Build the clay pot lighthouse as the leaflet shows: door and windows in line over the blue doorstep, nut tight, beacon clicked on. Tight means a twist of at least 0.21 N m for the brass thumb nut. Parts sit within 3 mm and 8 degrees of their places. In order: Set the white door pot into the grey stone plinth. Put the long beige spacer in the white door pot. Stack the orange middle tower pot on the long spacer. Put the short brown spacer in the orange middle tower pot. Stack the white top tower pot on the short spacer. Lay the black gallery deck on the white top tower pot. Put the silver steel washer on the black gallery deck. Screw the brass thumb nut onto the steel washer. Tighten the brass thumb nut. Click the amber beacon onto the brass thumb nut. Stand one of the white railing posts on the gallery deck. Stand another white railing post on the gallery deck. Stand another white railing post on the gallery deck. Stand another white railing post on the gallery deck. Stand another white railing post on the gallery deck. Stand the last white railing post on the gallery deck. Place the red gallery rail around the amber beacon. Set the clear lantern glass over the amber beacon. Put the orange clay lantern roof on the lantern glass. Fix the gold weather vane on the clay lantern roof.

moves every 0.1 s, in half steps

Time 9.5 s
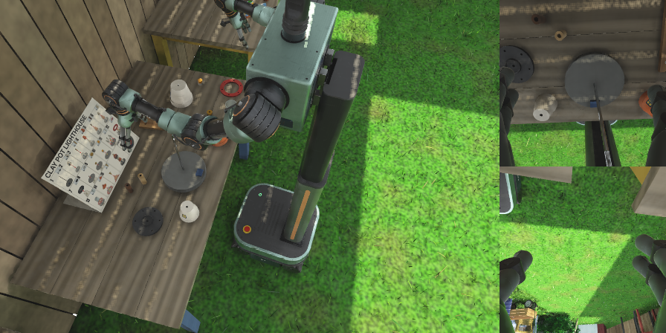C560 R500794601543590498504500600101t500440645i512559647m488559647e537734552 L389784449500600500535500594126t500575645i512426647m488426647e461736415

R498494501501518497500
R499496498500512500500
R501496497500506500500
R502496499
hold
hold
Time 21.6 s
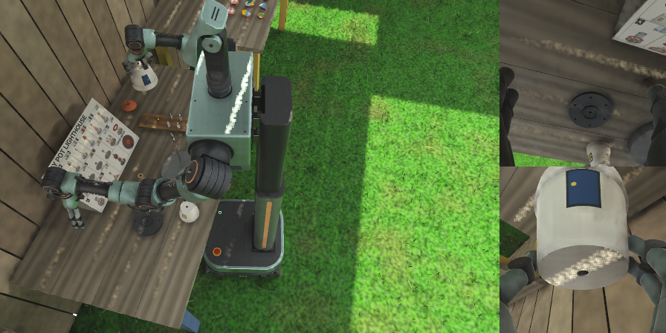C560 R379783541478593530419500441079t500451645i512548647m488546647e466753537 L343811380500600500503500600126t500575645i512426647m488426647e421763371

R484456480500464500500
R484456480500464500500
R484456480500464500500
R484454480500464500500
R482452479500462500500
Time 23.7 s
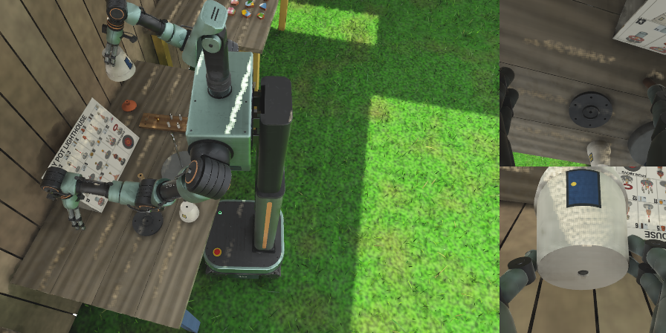C560 R363752526463593502494500400079t500451645i512548647m488546647e447747533 L343811380500600500503500600126t500575645i512426647m488426647e422763370

B488526491
R509490488501500502500 B484533489
B480540487
R505494496 B477548484
B475552482
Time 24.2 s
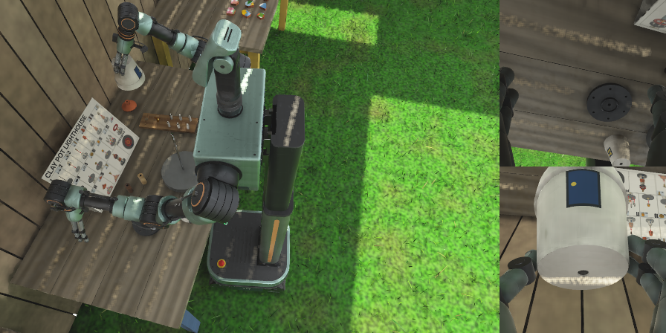C560 R377752512463593504489500401079t500451645i512548647m488546647e461747516 L350811366500600500508500600126t500575645i512426647m488426647e429763353

B473556481
B471560480
B471561479
B471563479
B471562479
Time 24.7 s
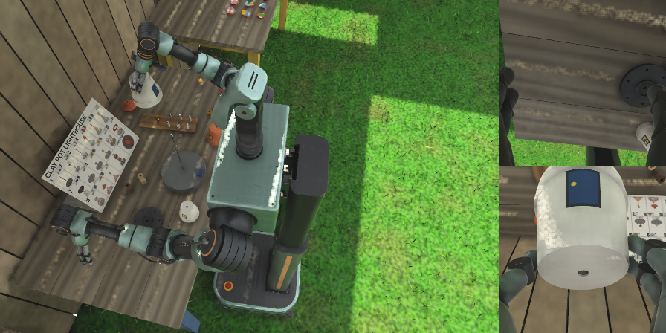C560 R399752487464593507482500402079t500451645i512548647m488546647e482747485 L361811345500600500516500599126t500575645i512426647m488426647e438763325

B472559480
B473556481
B476551483
B478546484
B481538487
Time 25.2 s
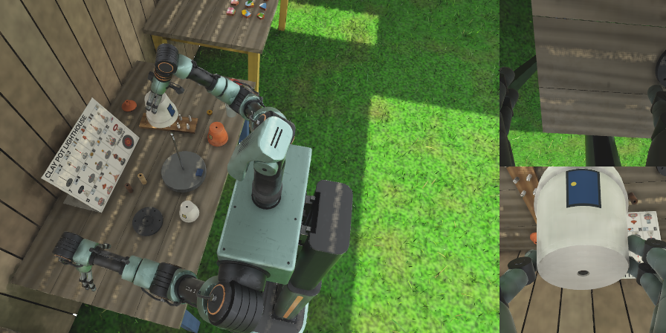C560 R416751463464593509475500403079t500451645i512549647m488546647e500747455 L369811323500600500523500597126t500575645i512426647m488426647e444763300

B484531489
B488524492
B493515495
hold
hold
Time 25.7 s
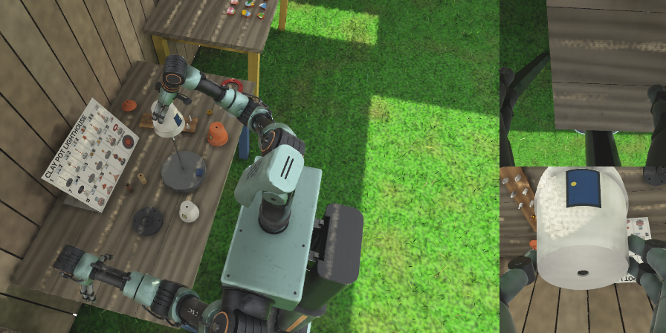C560 R423751453464593510472500404079t500451645i512549647m488546647e506747444 L371811315500600500525500597126t500575645i512426647m488426647e446763289

hold
hold
hold
hold
hold
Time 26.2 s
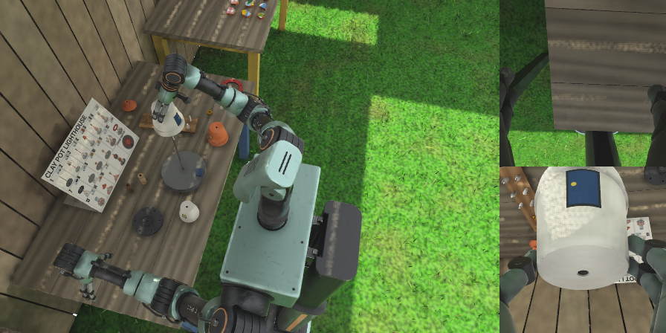C560 R423752454464593510472500404079t500451645i512548647m488546647e506747444 L371811316500600500525500597126t500575645i512426647m488426647e446763290

hold
hold
hold
R509500488501496504500
R515508476502490506500
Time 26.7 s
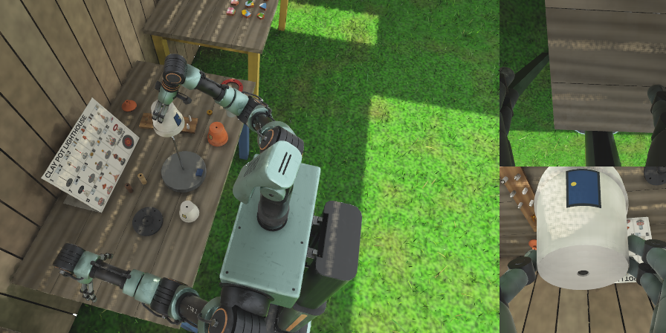C560 R422752454464593510473500404079t500451645i512548647m488546647e507747445 L371811316500600500525500597126t500575645i512426647m488426647e446763290

R517522471501486508500
R515534471501486508500
R512554479500492506500
R506570492
R503576497
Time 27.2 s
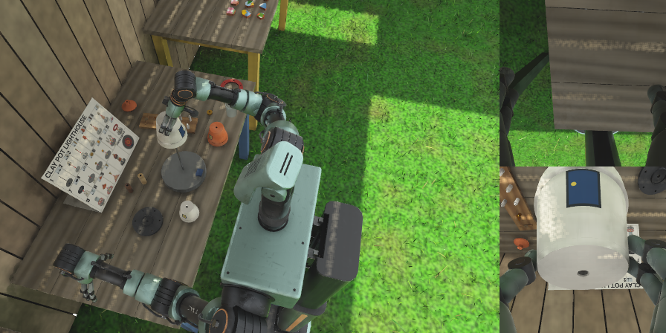C560 R425766448458590507482500402079t500451645i512548647m488546647e522747446 L371811316500600500525500597126t500575645i512426647m488426647e446763290

R501572497
R503562497
R505548496
R505534496
R503518497 L503498497
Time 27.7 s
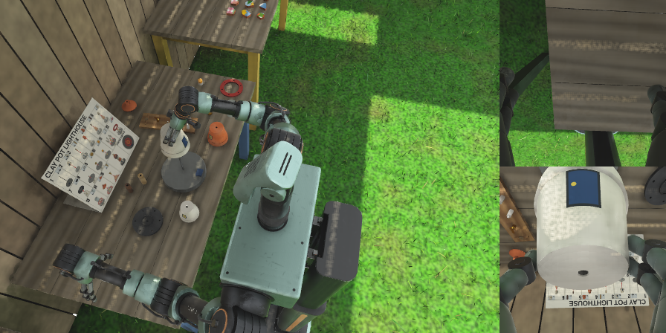C560 R425782448458590507482499402079t500451645i512548647m488546647e526754442 L371811316500600500525500597126t500575645i512426647m488426647e446763290

R501506497
hold
R503494497
hold
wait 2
R503496497
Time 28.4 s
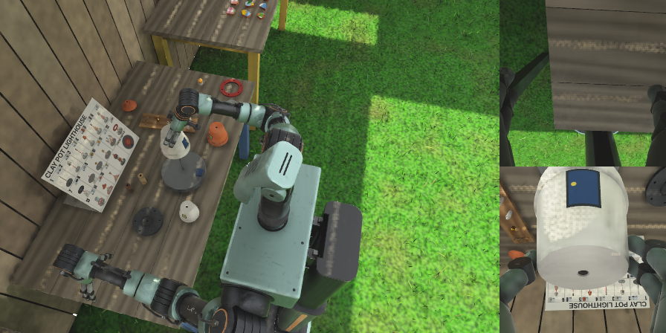C560 R425784448458590507482499402079t500451645i512548647m488546647e526755441 L371811316500600500525500597126t500575645i512426647m488426647e446763290

R501500497
R501504497502500499500
R503504497
R503506497
R503506497
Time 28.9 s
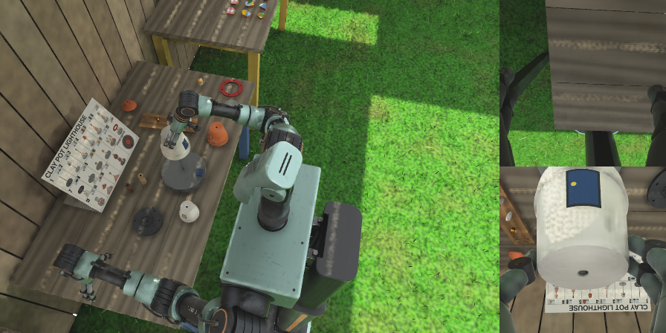C560 R425786448458591508482500402079t500451645i512548647m488546647e526756440 L371811316500600500525500597126t500575645i512426647m488426647e446763290

R503508497
R504504499
R504500499
hold
hold
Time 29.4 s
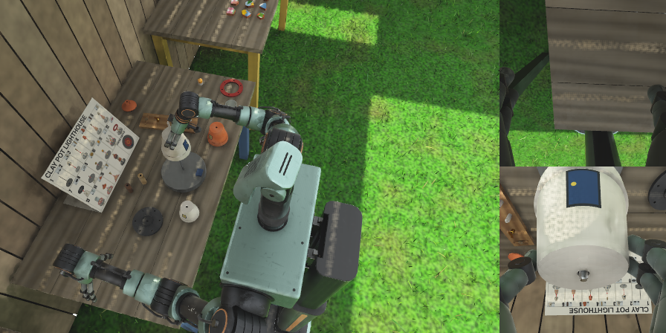C560 R425788449458591508482500402079t500451645i512548647m488546647e526757439 L371811316500600500525500597126t500575645i512426647m488426647e446763290

R503512497
R503534497
R501558497
R503578497
R502592495501498502500
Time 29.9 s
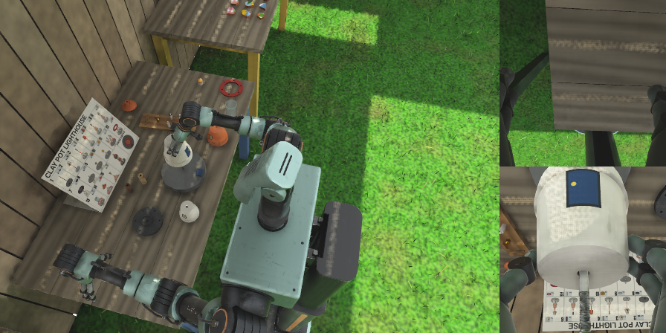C560 R425801449458591508482500402079t500451645i512548647m488546647e527763434 L371811316500600500525500597126t500575645i512426647m488426647e446763290

R502596495
R503596497
R503590497500500500500
R503574497
R501558497
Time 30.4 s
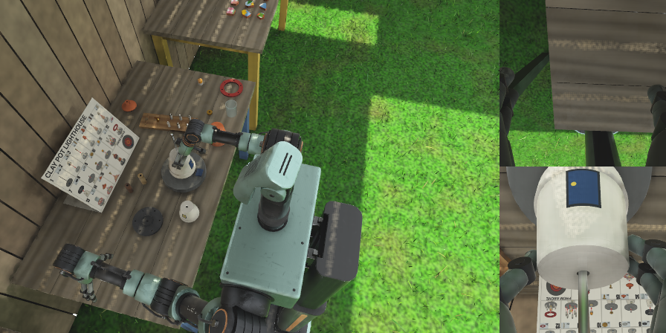C560 R425826448458590507483500401079t500451645i512548647m488546647e527772422 L371811316500600500525500597126t500575645i512426647m488426647e446763290

R501536497
R503520497
R503506497
hold
hold
R501496497
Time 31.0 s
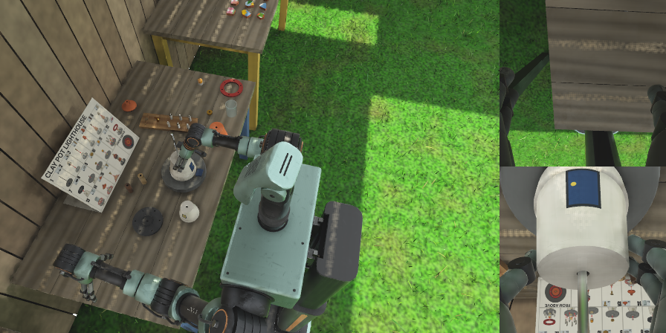C560 R425832448458590507483500401079t500451645i512548647m488546647e526773419 L371811316500600500525500597126t500575645i512426647m488426647e446763290

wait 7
Rt500532495i500474497m500475496
Rt500516499i500488499m500488499
Rt500499500i500500501m500500501
Rt500498500i500502500m500502500
Rt500498500i500503500m500503500
Rt500497500i500504500m500504500
Rt500494500i500507500m500507500
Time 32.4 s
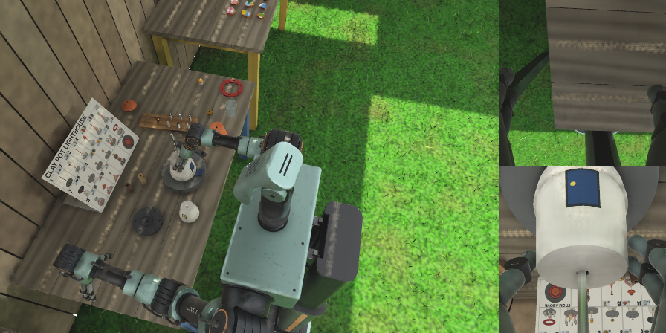C560 R425832448458590507483500401086t500447645i512552647m488549647e525773419 L371811316500600500525500597126t500575645i512426647m488426647e446763290

Ri500504500
Rt500497500
hold
hold
R508488497m500501500
R516472496t500502500m500500499
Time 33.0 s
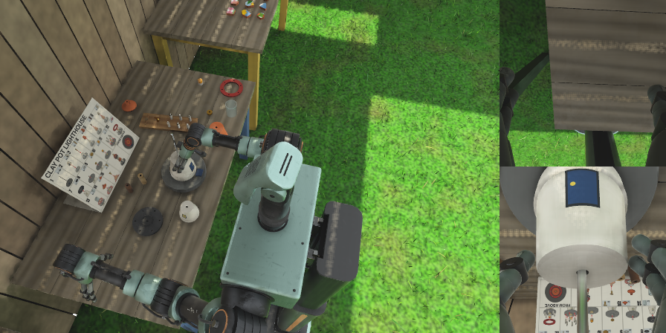C560 R425831448458590507483500401095t500443645i512556647m488555647e526773420 L371811316500600500525500597126t500575645i512426647m488426647e446763290

R527454492501500502500t500512500i500491500m500491500
R536442487501502504500t500513500i500489500m500488500
R536444459501504508500i500489500m500488500
R533456426503506514500t500505500i500488500m500488500
R509470407504504516500t500503500i500488500m500488500
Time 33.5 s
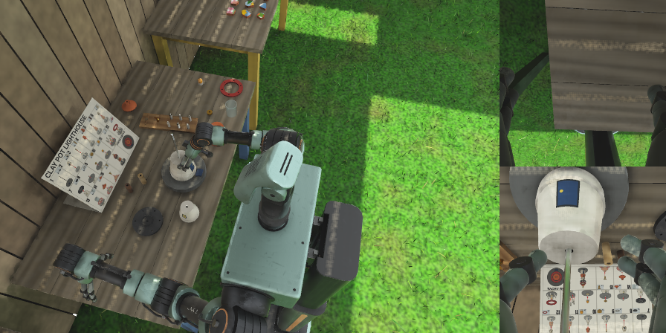C560 R433819439452587510480500402070t500456646i512543647m488542647e540769424 L371811316500600500525500597126t500575645i512426647m488426647e446763290

R474484405502500516500t500504500i500488500m500488500
R443498418501498515500t500506500i500488500m500488500
R419508434503496514500t500511500i500489500m500494500
R407520453502496512500t500512500i500495500m500495500
R403526467502496512500t500512500i500496500m500496500
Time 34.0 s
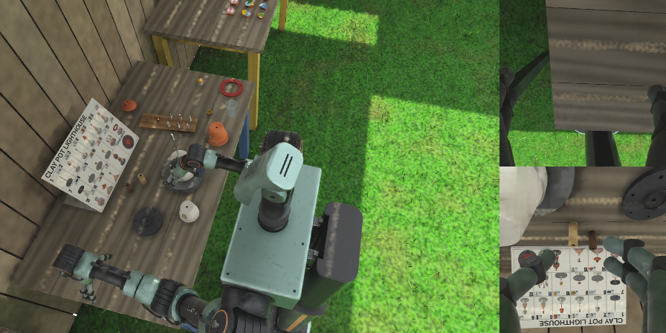C560 R419819421442581511481500402047t500464646i512528647m488529647e528782398 L371811316500600500525500597126t500575645i512426647m488426647e446763290

R408536486503498514500t500504499i500495499m500494499
R410546505504502516500t500512497i500487497m500487497
R425556527504508516500t500504499i500497499m500497499
R442562544504514518500t500512497i500494498m500494498
R461560552504518518500t500497502i500506502m500506502
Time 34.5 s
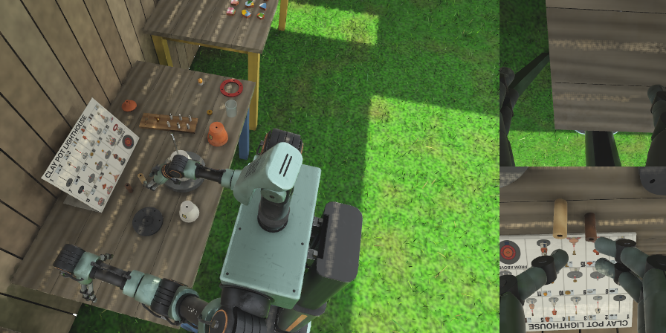C560 R395831422433572515479500402025t500477644i512520645m488520645e510782392 L371811316500600500525500597126t500575645i512426647m488426647e446763290

R478548546504520516500
R491528533504516511500
R498514518503512508500
R501504508t500499500i500501500
hold
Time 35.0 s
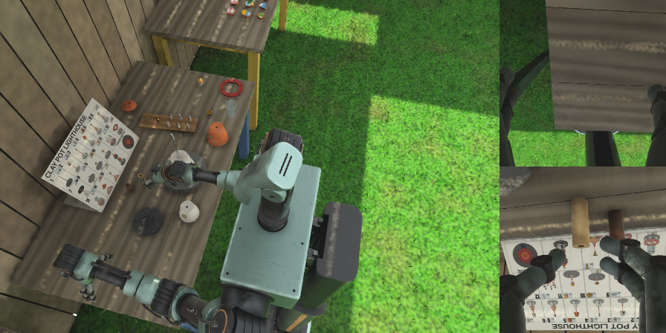C560 R389840431428564526466500406033t500474646i512525647m488525647e505781393 L371811316500600500525500597126t500575645i512426647m488426647e446763290

hold
hold
R502498499
hold
R502498499
R501498502
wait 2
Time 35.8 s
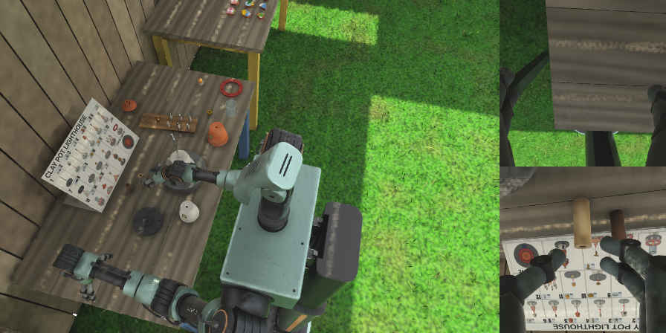C560 R389841432428564526466500406034t500474646i512525647m488525647e505781393 L371811316500600500525500597126t500575645i512426647m488426647e446763290

R500500500
R491510503
R477522508
R464530511
R460534512
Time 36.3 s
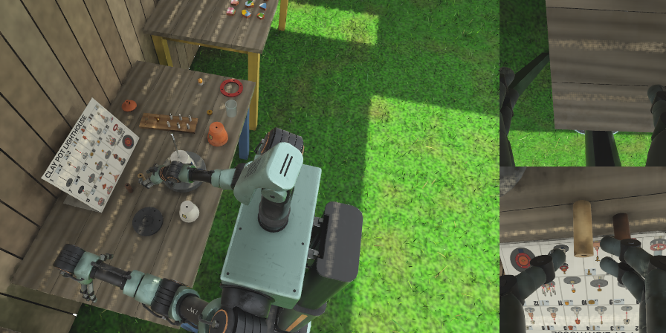C560 R385845434428564526466500406034t500474646i512525647m488525647e497778394 L371811316500600500525500597126t500575645i512426647m488426647e446763290

R472524510500502500500
R485512505
R494504502
hold
hold
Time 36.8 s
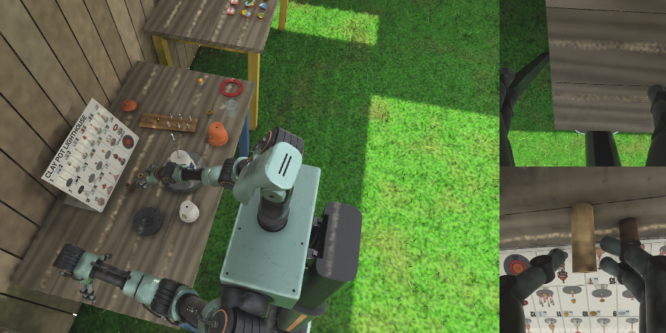C560 R380850436428564527465500406034t500474646i512525647m488525647e488774396 L371811316500600500525500597126t500575645i512426647m488426647e446763290

Rt500504500i500495500m500495500
Rt500505500i500494500m500494500
Rt500505500
Rt500505500i500494500m500494500
Rt500505500i500494500m500494500
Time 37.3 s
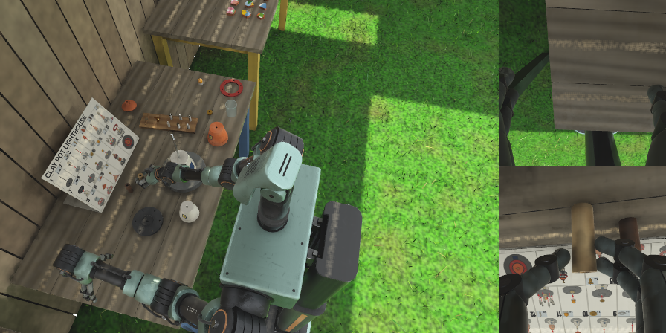C560 R380850436428564527465500406024t500479646i512520647m488520647e488774396 L371811316500600500525500597126t500575645i512426647m488426647e446763290

Rt500505500i500494500m500494500
Rt500501500i500494500m500499500
Rt500505498i500496498m500496498
Rt500510496i500493497m500492497
Rt500515494i500491496m500489496
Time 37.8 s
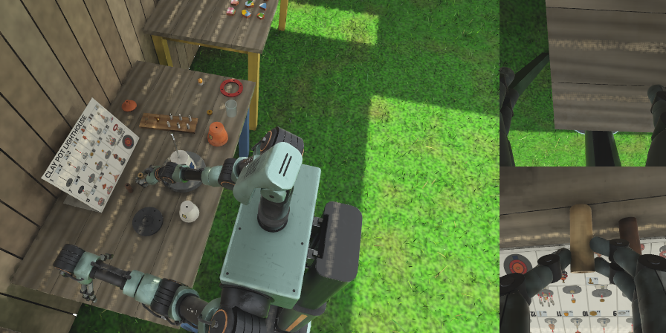C560 R380850436428564527465500406017t500481646i512515647m488516647e488774396 L371811316500600500525500597126t500575645i512426647m488426647e446763290

R501494497
R501482497i500491497m500489496
R501468497
R504466499m500488496
R504474499
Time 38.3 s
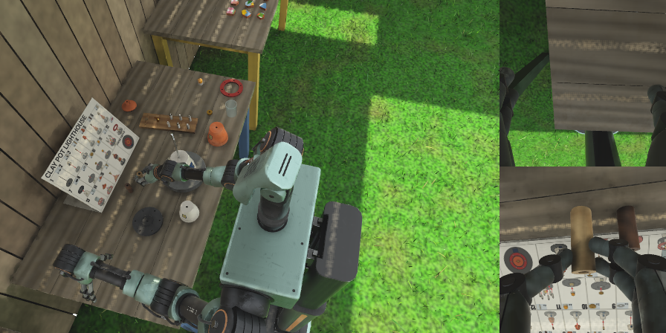C560 R380845435428564527465500406015t500483645i512514646m488516647e491775395 L371811316500600500525500597126t500575645i512426647m488426647e446763290

R502486499
hold
R500496500
hold
hold
hold
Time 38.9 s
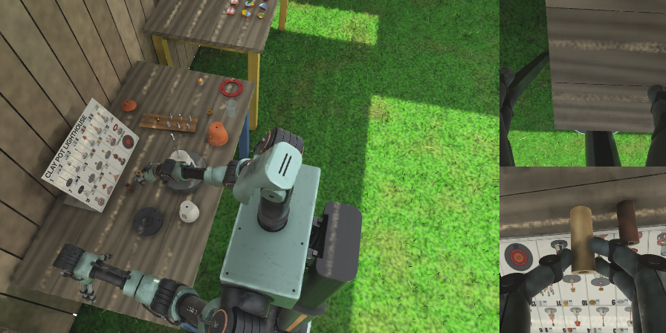C560 R380843436428564527465500406015t500483645i512514646m488516647e492776395 L371811316500600500525500597126t500575645i512426647m488426647e446763290

R509480501
R518460502500502500500
R527438503499506498500
R532420506499508498500
R534408507499510498500
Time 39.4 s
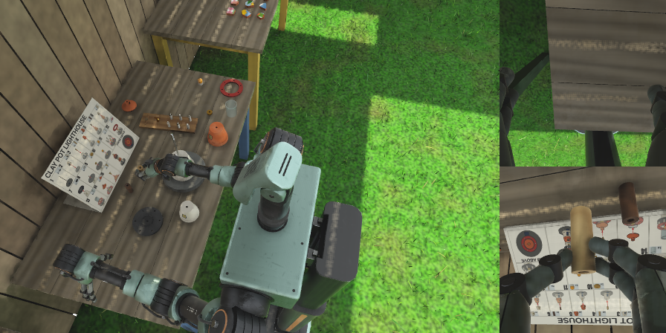C560 R384834436430565529462500407015t500483645i512514646m488516647e501779395 L371811316500600500525500597126t500575645i512426647m488426647e446763290

R536402506499512496500
R536400506499512496500
R536400506499512498500
R536402506497514499500
R534398507497514497500
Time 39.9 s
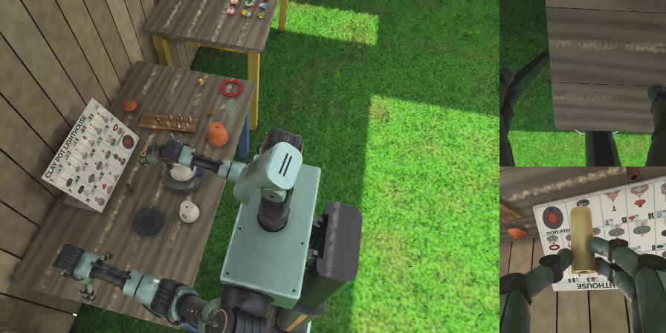C560 R395805438435567536451500413015t500483645i512514646m488516647e508781398 L371811316500600500525500597126t500575645i512426647m488426647e446763290

R532400507499514496500
R532400507499514496500
R537402508499514496500
R541402509497514499500
R550408514497514499500
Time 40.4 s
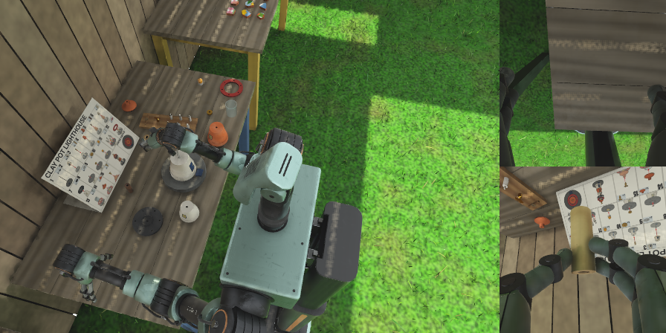C560 R405779440442570542441499420015t500483645i512514646m488516647e507778405 L371811316500600500525500597126t500575645i512426647m488426647e446763290

R560416519499512498500
R568430524499512496500
R573446527497512497500
R566470523497510499500
R552492520499510498500
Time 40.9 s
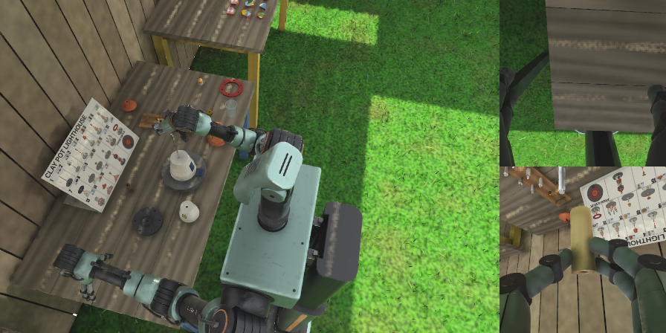C560 R422763446448571547433499426015t500483645i512514646m488516647e516769426 L371811316500600500525500597126t500575645i512426647m488426647e446763290

R529508511
R510514503
R502510499
R501502497
hold
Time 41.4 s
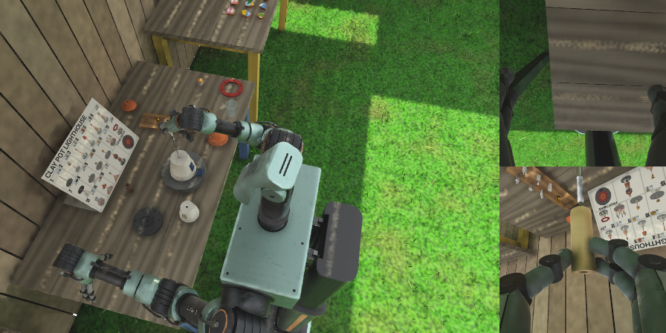C560 R426765448450572548430499428015t500483645i512514646m488516647e521766430 L371811316500600500525500597126t500575645i512426647m488426647e446763290

hold
hold
hold
R502500499
R502504499
R502508499498500501500
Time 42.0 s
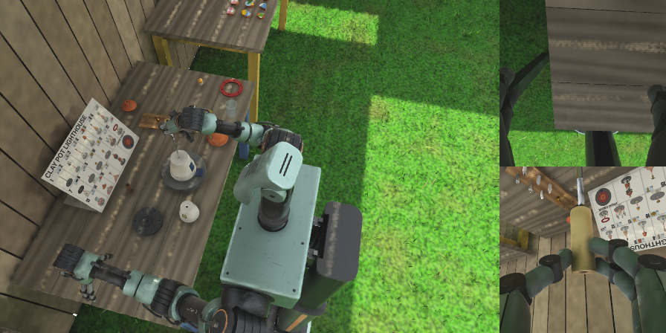C560 R426766448449572548430499428015t500483645i512514646m488516647e522766429 L371811316500600500525500597126t500575645i512426647m488426647e446763290

R501508497
R502508499
R501510497
R501508497
R503508497
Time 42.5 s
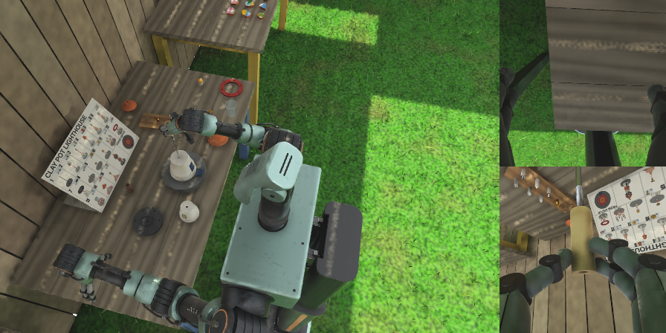C560 R425769448449572547430498428015t500483645i512514646m488516647e523767428 L371811316500600500525500597126t500575645i512426647m488426647e446763290

R504508499
R504508499
hold
hold
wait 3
R501496497
